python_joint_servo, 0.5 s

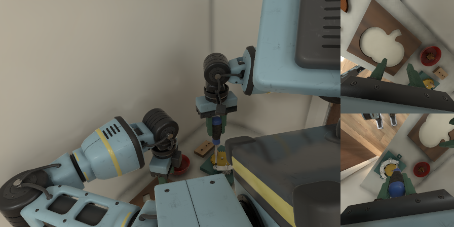R joints 122 -5 -85 72 -87 96 -107, 490 95 195, 1 0 -100, -7 100 0, 29. L joints 105 64 -79 131 -99 92 -49, 403 268 118, 9 0 -100, 90 -42 9, 54. Torso joints 405. Base. Camera -118 282 695, 83 -7 -56, -15 -98 -9
right.servo_j([2.126, -0.080, -1.478, 1.259, -1.520, 1.680, -1.864])
right.gripper.move(0.029)
left.servo_j([1.828, 1.116, -1.375, 2.288, -1.721, 1.597, -0.848])
left.gripper.move(0.054)
torso.move(0.405)
base.move(0.000, 0.000, 0.000)

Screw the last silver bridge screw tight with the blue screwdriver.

right.servo_j([2.117, -0.078, -1.491, 1.265, -1.523, 1.669, -1.372])
right.gripper.move(0.000)
left.servo_j([1.828, 1.116, -1.375, 2.286, -1.722, 1.597, -0.849])
